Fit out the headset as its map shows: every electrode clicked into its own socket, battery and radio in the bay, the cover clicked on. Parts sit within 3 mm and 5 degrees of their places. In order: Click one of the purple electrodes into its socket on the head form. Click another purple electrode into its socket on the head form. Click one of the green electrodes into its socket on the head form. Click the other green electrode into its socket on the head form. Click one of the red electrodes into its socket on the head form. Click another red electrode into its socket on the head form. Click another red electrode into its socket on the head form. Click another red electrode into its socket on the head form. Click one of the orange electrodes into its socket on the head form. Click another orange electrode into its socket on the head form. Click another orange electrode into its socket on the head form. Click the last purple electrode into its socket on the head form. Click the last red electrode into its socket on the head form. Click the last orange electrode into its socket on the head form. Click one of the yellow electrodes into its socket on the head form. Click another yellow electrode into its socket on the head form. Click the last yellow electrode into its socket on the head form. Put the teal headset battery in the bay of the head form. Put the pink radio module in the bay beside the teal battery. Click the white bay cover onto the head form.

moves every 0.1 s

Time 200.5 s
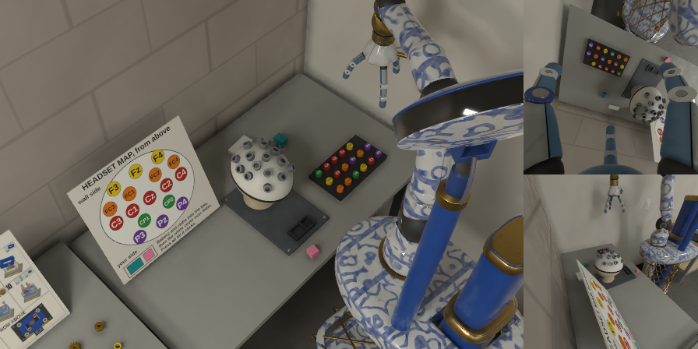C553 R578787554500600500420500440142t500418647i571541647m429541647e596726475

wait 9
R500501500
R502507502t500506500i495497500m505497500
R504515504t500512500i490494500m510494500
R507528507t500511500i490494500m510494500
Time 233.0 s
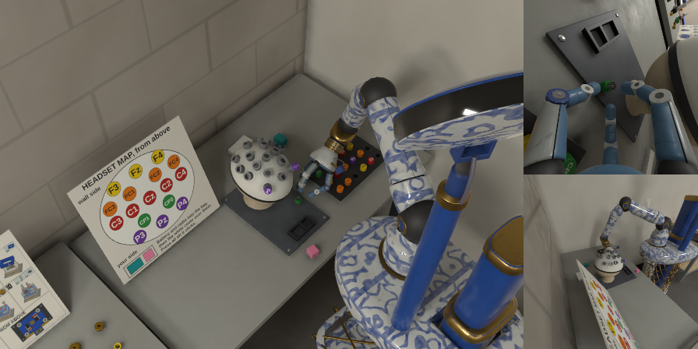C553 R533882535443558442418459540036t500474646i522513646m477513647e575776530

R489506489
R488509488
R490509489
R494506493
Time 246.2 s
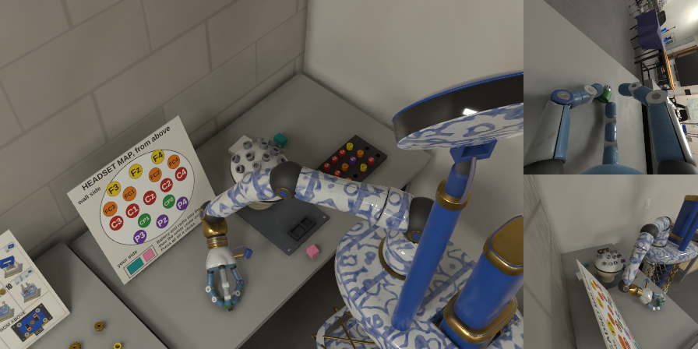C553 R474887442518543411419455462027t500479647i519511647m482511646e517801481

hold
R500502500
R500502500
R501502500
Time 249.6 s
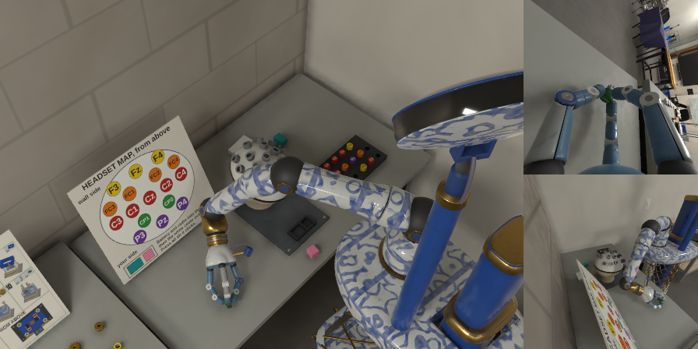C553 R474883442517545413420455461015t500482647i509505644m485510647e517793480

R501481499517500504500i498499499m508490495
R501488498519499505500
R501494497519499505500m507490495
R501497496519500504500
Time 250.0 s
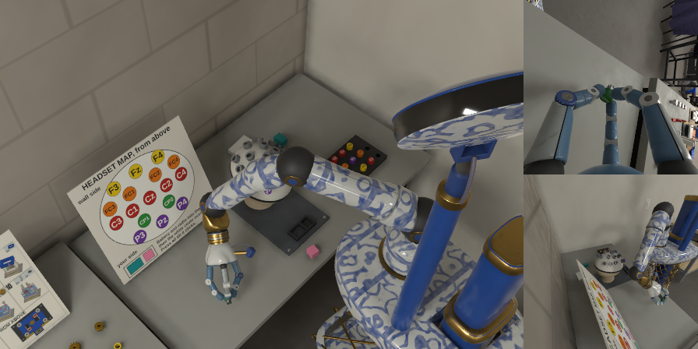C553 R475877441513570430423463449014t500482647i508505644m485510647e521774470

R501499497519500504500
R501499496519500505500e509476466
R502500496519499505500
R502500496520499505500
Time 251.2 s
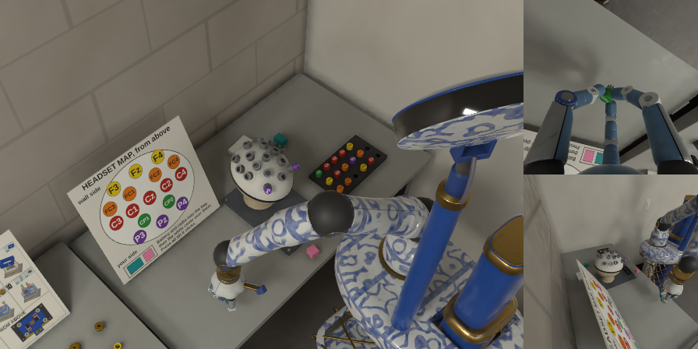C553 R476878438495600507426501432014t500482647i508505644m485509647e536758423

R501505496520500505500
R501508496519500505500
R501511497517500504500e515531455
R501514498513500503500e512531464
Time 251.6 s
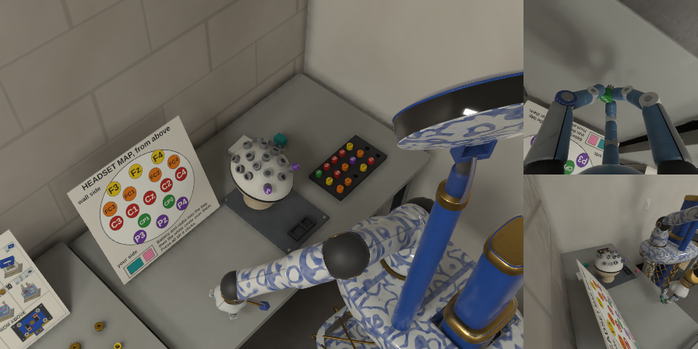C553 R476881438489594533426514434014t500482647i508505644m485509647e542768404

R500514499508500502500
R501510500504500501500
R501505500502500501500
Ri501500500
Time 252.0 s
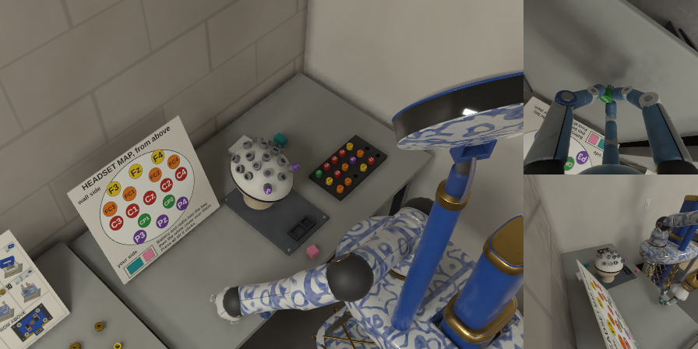C553 R476886437487590541425518436014t500482647i508505644m485509647e544775397

hold
R500500501
Ri497499499m507491496
R500500500
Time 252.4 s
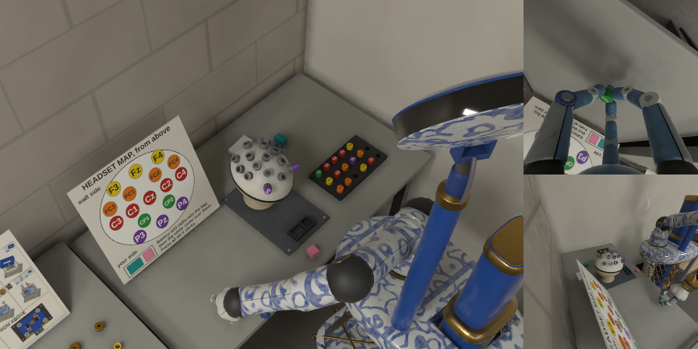C553 R476886438486590541425518436014t500482647i508505644m485509647e544775397

Ri498500500m507490496
R500501500
R500502500
R500502500
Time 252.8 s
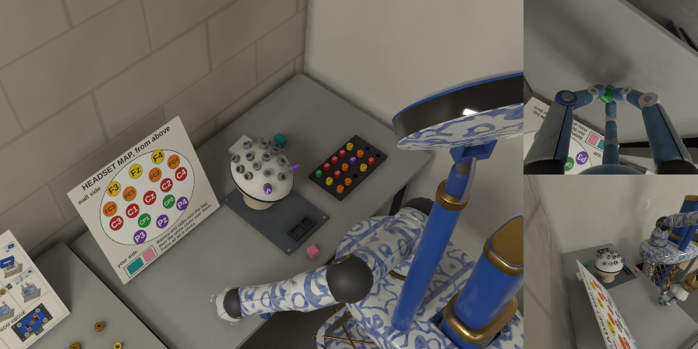C553 R476887438486590541425518436014t500482647i508505644m484509648e544775397

R500502500i500499499m508490495
R500502500
R500502500
R500502500
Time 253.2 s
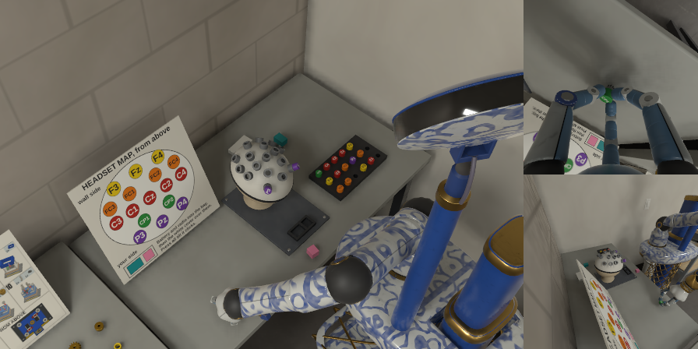C553 R476888437486590541425518436015t500482647i508505644m484509647e543776397

R500502500
R500502500
R500502500
R500500500
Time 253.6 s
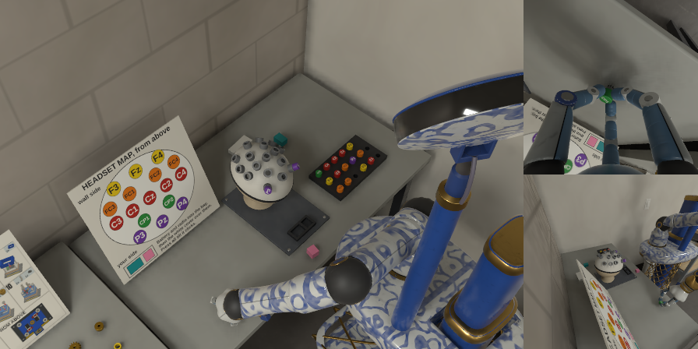C553 R476888437486590541425518436014t500482647i508505644m484509647e543777397

hold
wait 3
Rt500509496i501500501
Rt500507497i501500500m506493496
Rt500502499i500499500m502498499
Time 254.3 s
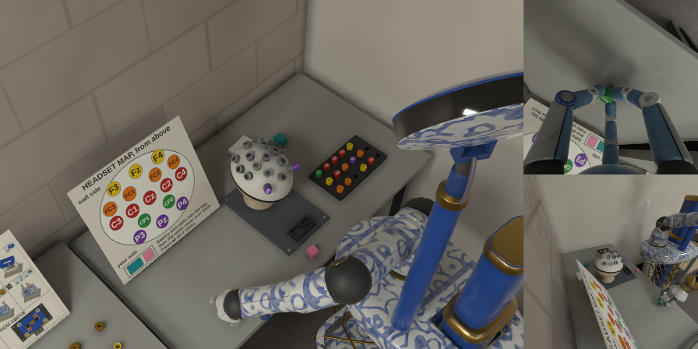C553 R476888437486590541425518436015t500482647i509505644m484509647e543777397

R501499501t500499500i500500499m499500500
Rt500499500i501501500m499500500
R500500500t500498500i502502500m498500500
Rt500498500i503502501m498501500
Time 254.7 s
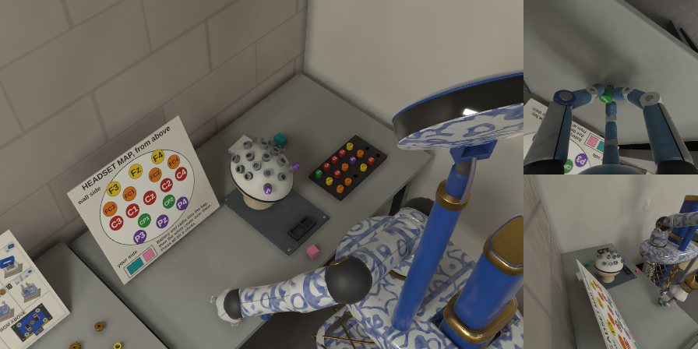C553 R477888438486590541425518436018t500480647i509505644m483511648e543776397

Rt500494499i507504501m495502499
Rt500496499i508505502m496502499
Rt500498500i508504502m498501500
Ri505503502
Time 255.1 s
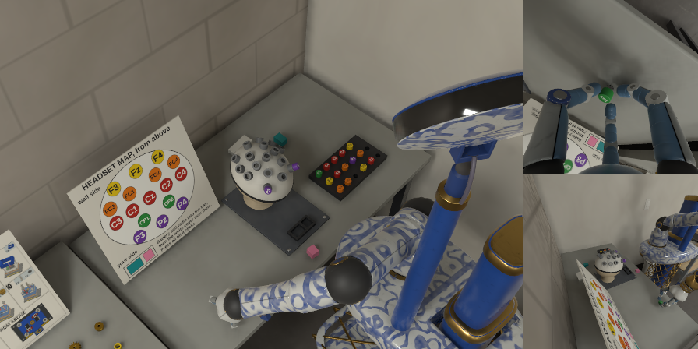C553 R476888437486590541425518436030t500475647i517510645m479512647e543776397

Rt500501500i503502501
Rm501500500
R500499500i501501500
Rm500500499
Ri501500500
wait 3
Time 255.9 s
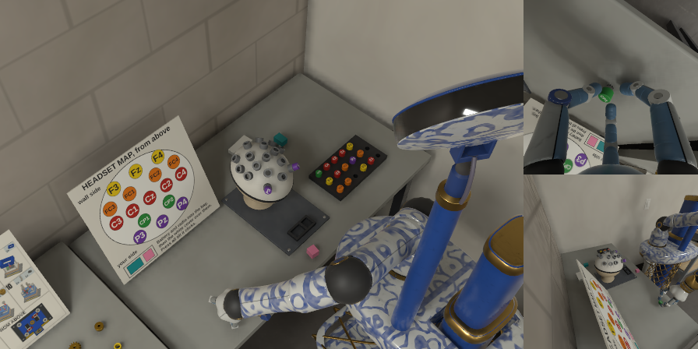C553 R476888437486590541425518436032t500476647i521512646m479512646e543776397

R502487495
R504477490
R503483492
hold
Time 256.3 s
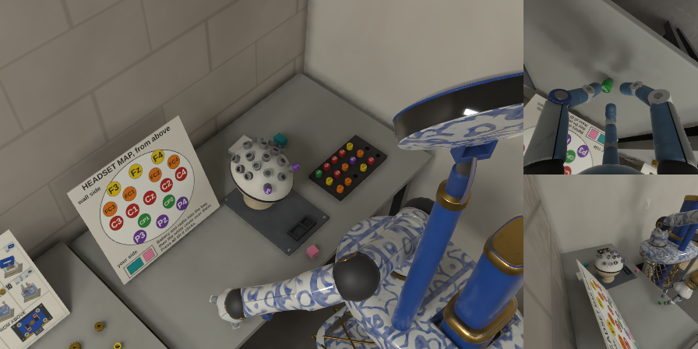C553 R478882435486590541426518436032t500476647i521512646m479512646e547772397

hold
hold
hold
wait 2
R500498500498501500500t500501500i499500500m501499500
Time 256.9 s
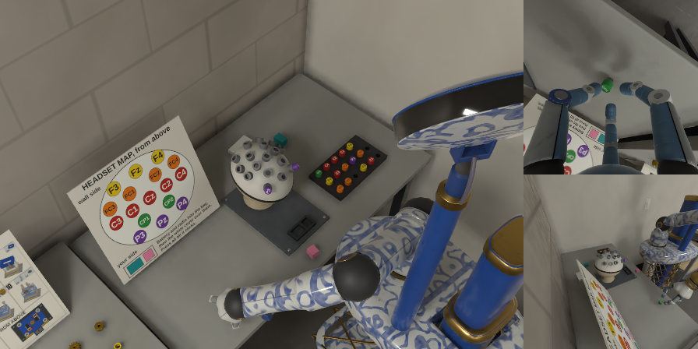C553 R477882435486590541426518436032t500476647i521512646m479512646e547772397

R500498501496503500500t500506498i493496497m507496497
R500498503494507499500t500502500i498499500m501499500
R499498505491510499500t500504499i496497499m504498499
R499499506489511499500t500508497i490494496m510494496
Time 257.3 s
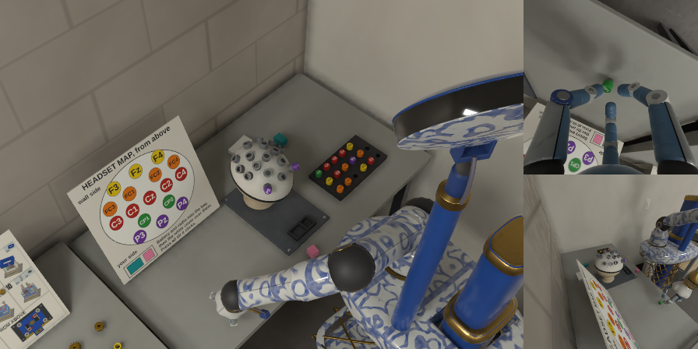C553 R477881435491594534420513442025t500480646i517510646m482510645e544769402

R499498508488512499500t500499501i502501501m499501501
R498497508488513498500m496502502
R498496508487513498500
R499496507487512499500
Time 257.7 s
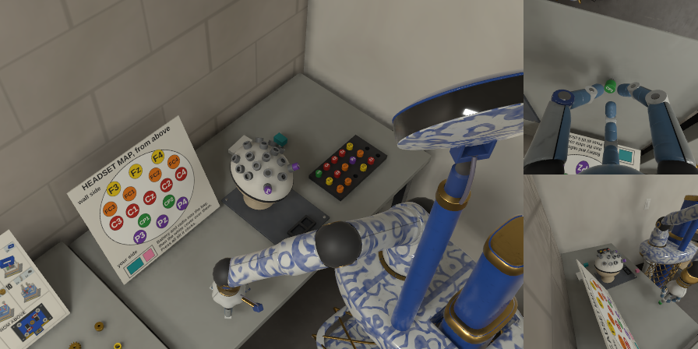C553 R477880438497598517410505457025t500479647i518510646m482510646e538764413

R499495507488512499500t500499500
R499498506490511499500e492496519
R499502504491509499500e493499515
R500506502
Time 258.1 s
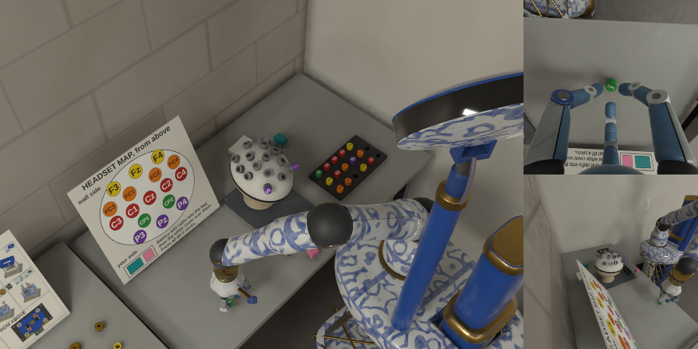C553 R476879440500600502404500472027t500478647i519511646m482511646e534762422

R500507502498502500500
R500505501
hold
hold
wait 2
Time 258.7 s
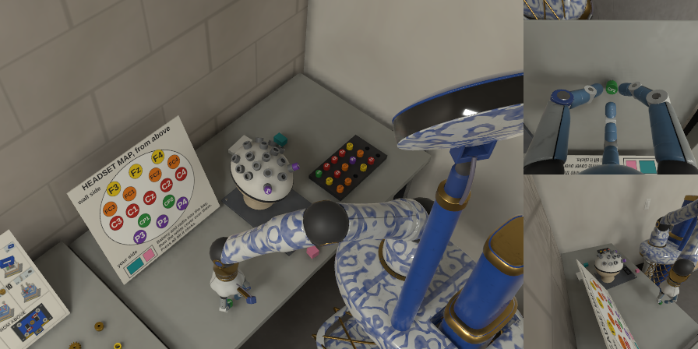C553 R476881440500600500404500473027t500478647i519511646m482511646e533763423

R500505500
R500511499
R500513500
R501512501
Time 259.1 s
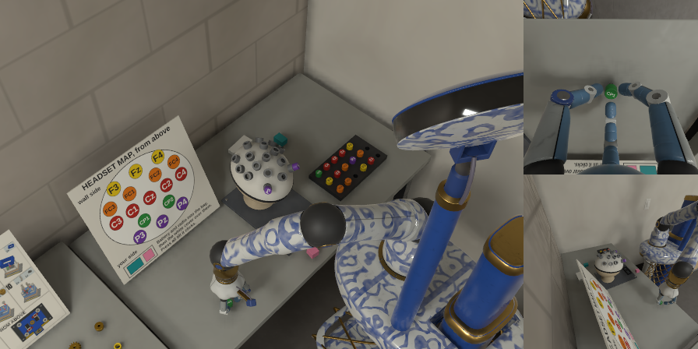C553 R476885440500600500404500473027t500478647i519511646m482511646e531765423

R500507500499500500500
R500502500
hold
hold
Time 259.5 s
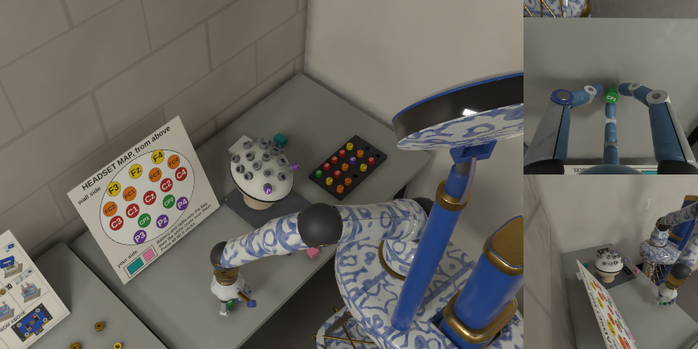C553 R476887440500600499404500473027t500478647i519511646m482511646e530766424

R500500500500501500500t500503500i498499500m502499500
Rt500505500i496498500m504498500
R500500500500501500500t500505500i496498500
R500500500500502500500t500505500i496498500m504498500
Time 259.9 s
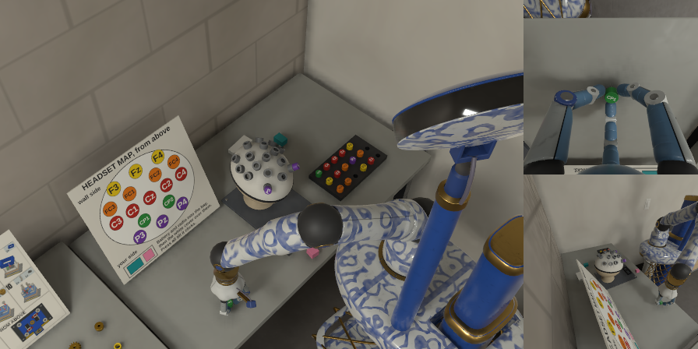C553 R476887440500600499403500474020t500483647i516509647m484509646e530766424

R500500500500502500500t500504500i496498500m504498500
R500498500t500506497i493496496m507496496
R500493500500501500500t500516491i479488487m520488487
R500485500t500524484i470483476m530483476
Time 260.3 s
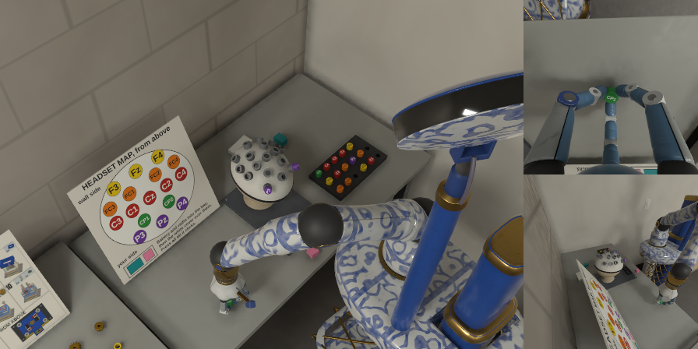C553 R476886440500600499403500477015t500485646i514508646m486508646e531765424

R501472502501500500500t500522486i472484479m527484479
R503463507503500500500m528484479
R507460517506500501500t500523486i471483477m529483477e521477495
R512463528508499501500t500524485i470482476m530482476e522478495
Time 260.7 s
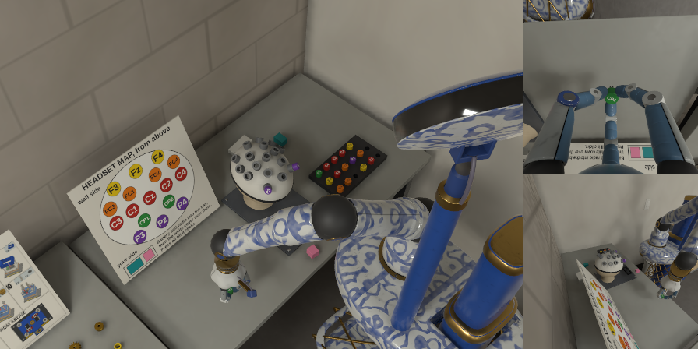C553 R478872444499600504403500477014t500487645i514508646m487508646e538756423

R515466535510499501500i469482476
R517470539511500501500
R518471539511500501500
R518472540511499501500i470483476
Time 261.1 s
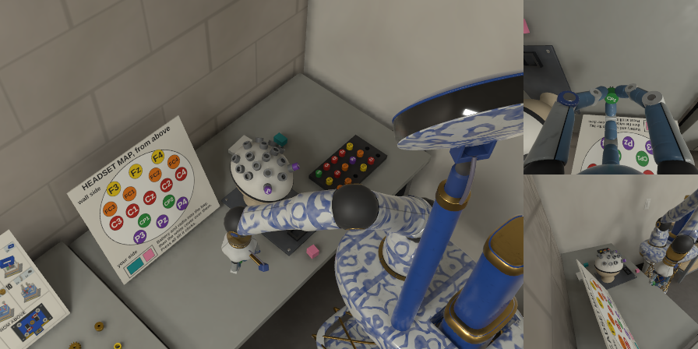C553 R485858461496598518403501476014t500487645i513508646m486508646e547747423

R518472540511499501500
R518471539511500501500
R518471539512500501500e518490495
R518471539512500501500e517492495
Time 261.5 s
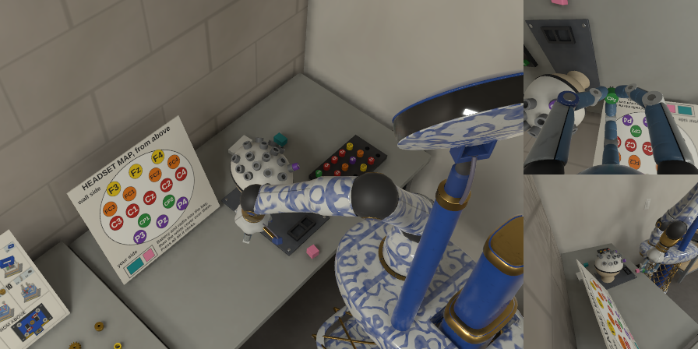C553 R493845478494594533403502475014t500487645i513508645m486508646e556741424

R518472539511500502500e517492497
R518473541511500502500
R517474542512500501500
R516478542511500501500
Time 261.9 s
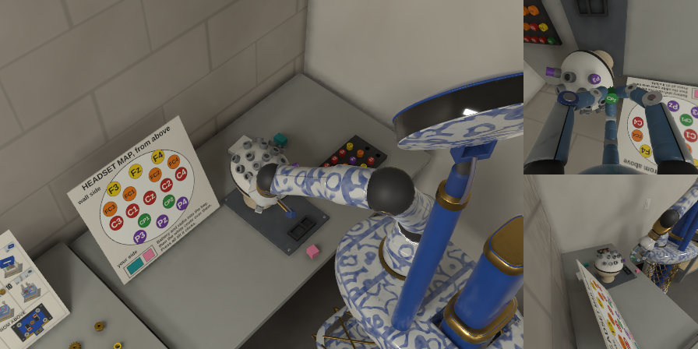C553 R501833496491588547403504475014t500487645i513508645m486508646e563737424

R513486539510500501500
R510494535509500501500
R505501524506500500500
R501506513503500500500
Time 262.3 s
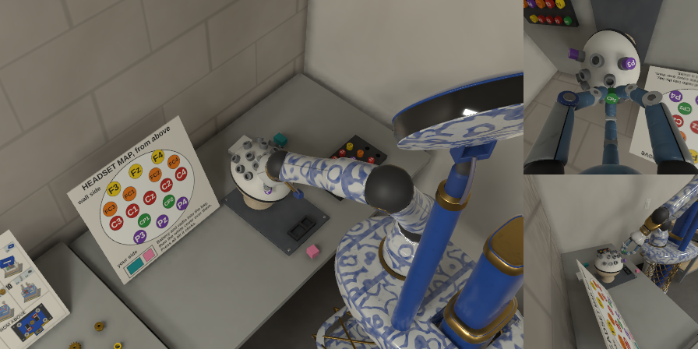C553 R506830511490582556403505476014t500487645i513508645m486508646e561737426

R499505505
R500502501t500523485m531483475
hold
hold
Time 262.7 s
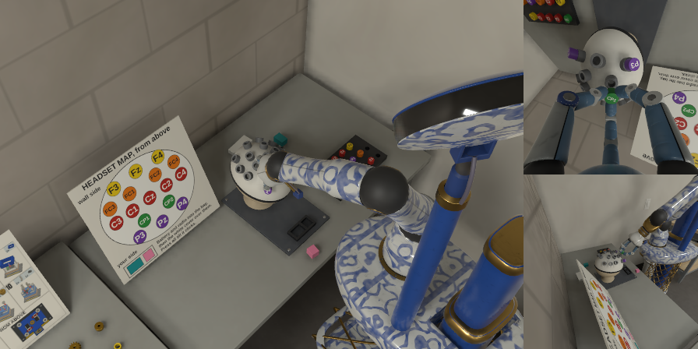C553 R506832512490581557403505476014t500487645i513508645m487508645e560738426

hold
Rt500524485i469482475m532482474
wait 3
R501502500
R501503501
R501504502
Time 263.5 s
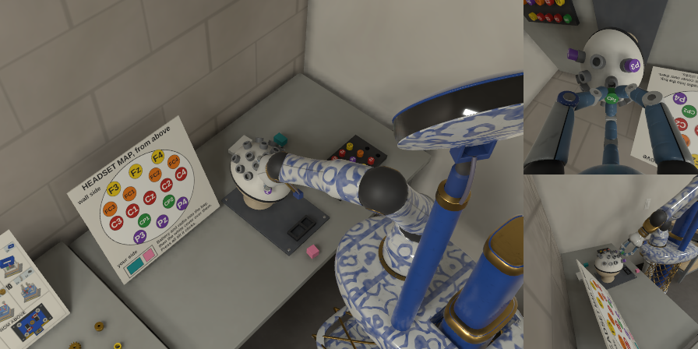C553 R506832512490581558403505476014t500487645i513508645m487508645e559738426

R500504503
R500504503
R500504503
R500504503
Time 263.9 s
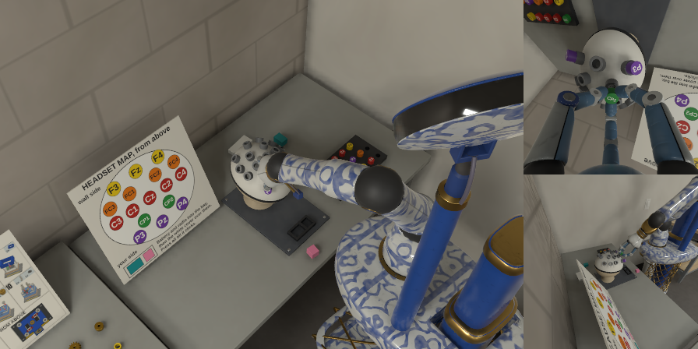C553 R506834514490581558403505476014t500487645i513508645m487508645e558739427

R499504503
R499504503
R500504503
R500504503500499500500
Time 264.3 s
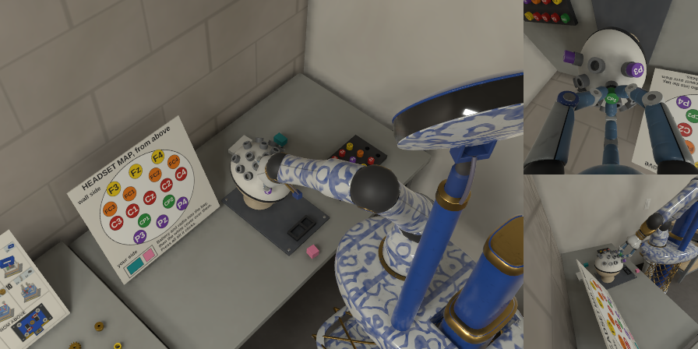C553 R505836515490581557403505476014t500487645i513508645m487508645e556739428

R500504503
R500504503
R500505504
R499506505
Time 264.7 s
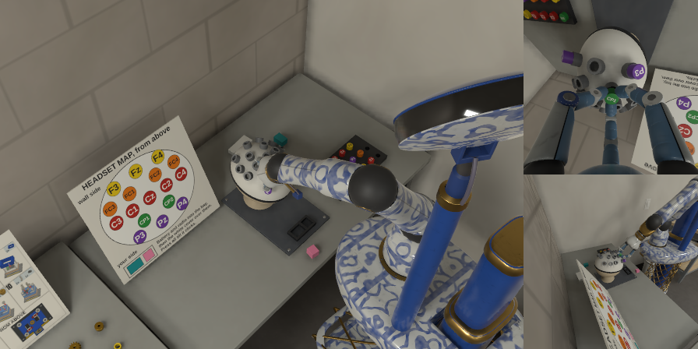C553 R505837516489581558403505475014t500487645i513508645m487508645e555739429

R499507506
R499500501t500525483i468482474m532481474
R500500501
R500501502
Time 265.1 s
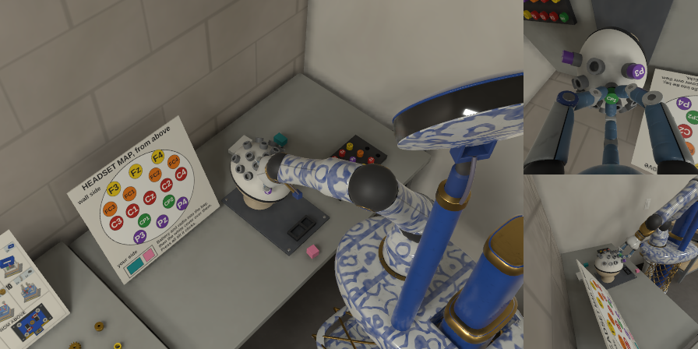C553 R505837516489581557403505475014t500487645i513508645m487508645e555739429

hold
R500501502
hold
Rt500527482i467481472m533481472
R500500501i466481471m534481471
R500499500
R501498500
hold
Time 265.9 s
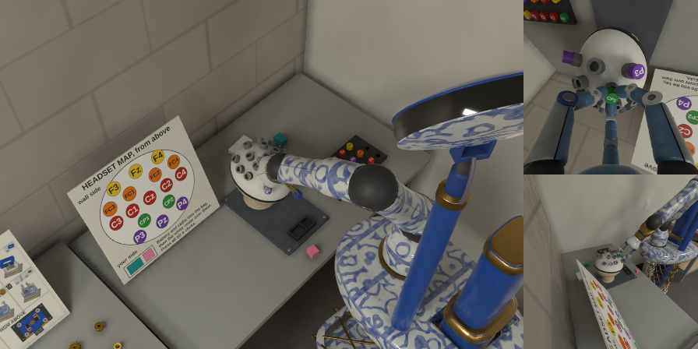C553 R505837516489581557403505475014t500487645i513508645m487508645e555739429

hold
R500500500
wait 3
R500499500t500521487i473485480m527484480
R500498500500501501500t500507497i490494495m510494495
R500498499500502501500t500499500i500500501m500500501
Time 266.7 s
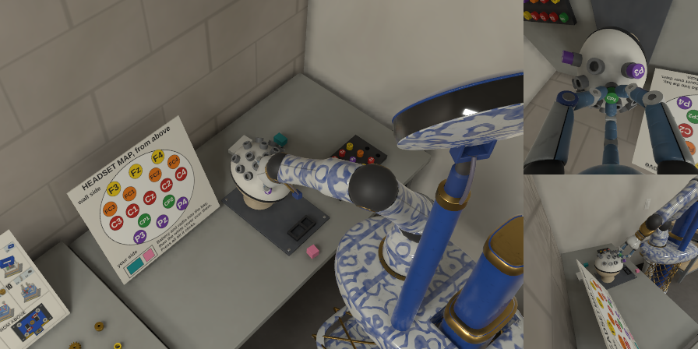C553 R505837515489581557403504476015t500485646i515508646m486508646e555739428

R501498499500502501500t500499500i500501500m499501500
R501494496t500499499i501501499m499501499
R503488493499500500500t500499499i501501499m499501499
R510484493497500500500t500498499m498501499
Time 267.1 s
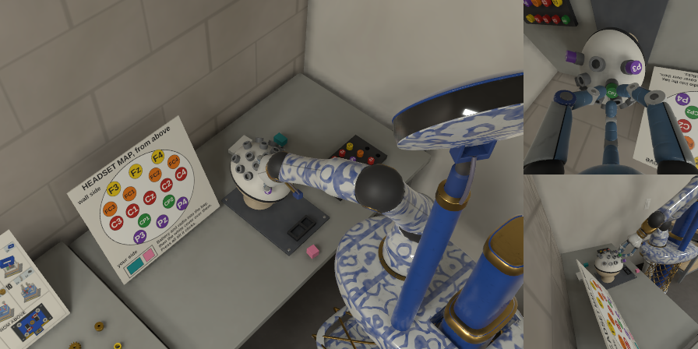C553 R506833513490582557403504477020t500484645i516509646m485510645e558738427

R520484497495500499500t500497500i501501500m498501500
R532490507493500498500t500496502i502501501m498501501
R542499518491500498500
R544510525489500497500t500498501m498500501
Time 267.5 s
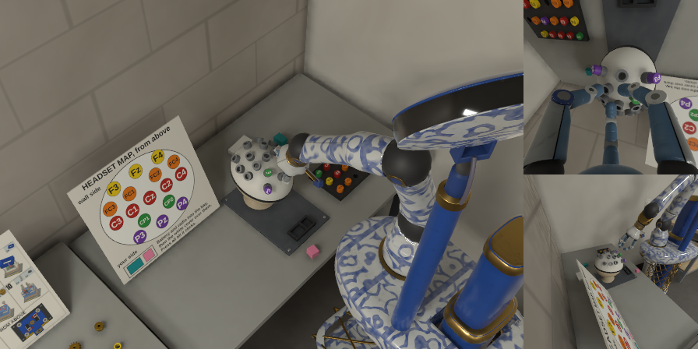C553 R522831517491588546403503476025t500479647i518510646m482511646e571729437

R540518528489500497500t500499500i501501500
R532523529490500497500e493499536
R527527530490500497500e477506530
R523533531490500497500e467512535
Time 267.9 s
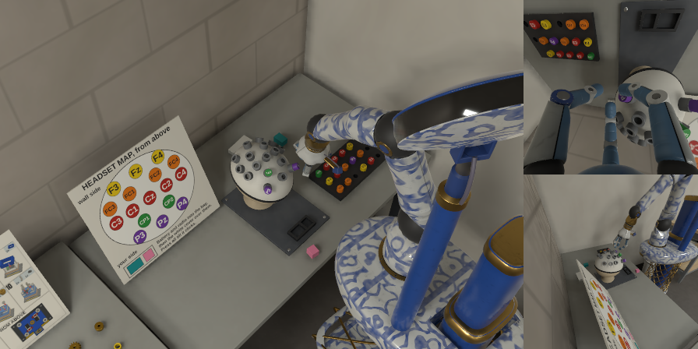C553 R535842529494595531403503475027t500479646i518511646m481510646e569728454

R520537533490500498500e467516545
R517540533489500498500e470520552
R514541532489500498500
R512542531490500498500
